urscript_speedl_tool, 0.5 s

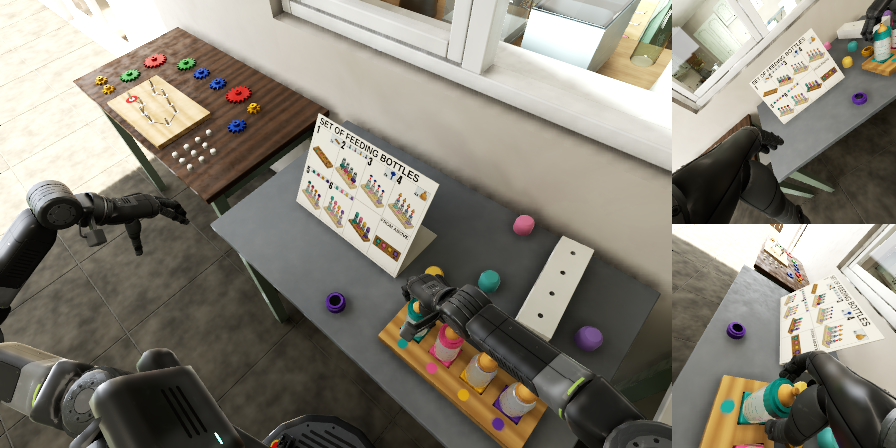R 106 829 351, 0 100 0, -39 0 92, 60, tips 15 9 124, 24 84 125, 6 84 125, -10 41 66, -22 39 59. L -462 681 491, 1 100 0, -72 1 -69, 96, tips 15 12 123, 21 -106 124, 4 -106 125, -13 -107 122, -28 -104 102. Base. Camera 974, -8 81 58, 100 10 0

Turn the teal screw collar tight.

speedl(in_tool([0.000, -0.002, 0.000, 0.00, 0.00, -1.36]), a=5) # right
rq_move(94) # right
set_thumb([0.000, 0.000, 0.000]) # right
set_index([0.000, 0.000, 0.000]) # right
set_middle([0.000, 0.000, 0.000]) # right
set_ring([0.000, 0.000, 0.000]) # right
set_little([0.001, 0.000, 0.002]) # right
speedl(in_tool([0.001, -0.001, 0.000, 0.00, 0.00, 0.00]), a=5) # left
rq_move(0) # left
set_thumb([0.000, 0.000, 0.000]) # left
set_index([0.000, 0.000, 0.000]) # left
set_middle([0.000, 0.000, 0.000]) # left
set_ring([0.000, 0.000, 0.000]) # left
set_little([0.000, 0.000, 0.000]) # left
set_base([0.000, 0.000, 0.000])
